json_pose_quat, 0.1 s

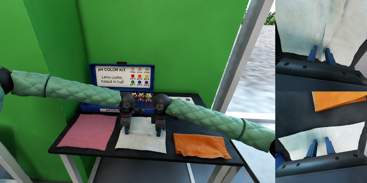R 686 -72 813, 0 0 -100, -100 -1 0, 27. L 689 108 813, 0 0 -100, -100 -1 0, 28. Base. Camera 152 7 1387, 86 7 -50, 8 -100 0
{"right": {"position": [0.686, -0.072, 0.813], "rotation": [0.001, -0.710, 0.704, 0.000], "gripper": 0.027}, "left": {"position": [0.689, 0.108, 0.813], "rotation": [0.000, -0.709, 0.705, 0.000], "gripper": 0.028}, "base": [0.000, 0.000, 0.000]}

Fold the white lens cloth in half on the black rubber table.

{"right": {"position": [0.686, -0.072, 0.810], "rotation": [0.002, -0.710, 0.705, -0.001], "gripper": 0.024}, "left": {"position": [0.689, 0.110, 0.811], "gripper": 0.025}}
